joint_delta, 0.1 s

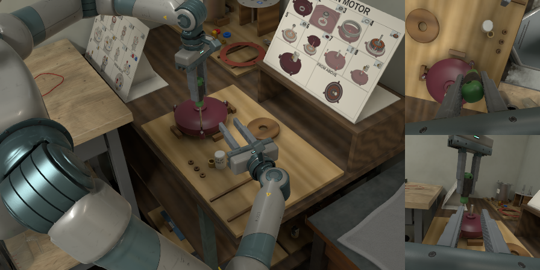R joints 27 23 -43 88 -60 43 -84, 600 62 201, 16 99 0, 99 -16 -1, 34. L joints 79 42 -86 103 -98 88 -6, 601 221 221, -1 -1 -100, -92 -39 1, 33. Torso joints 839. Base. Camera 50 -782 1055, 36 66 -66, 84 -54 -8

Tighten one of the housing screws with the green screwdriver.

L485499521498486512892467 B500500500
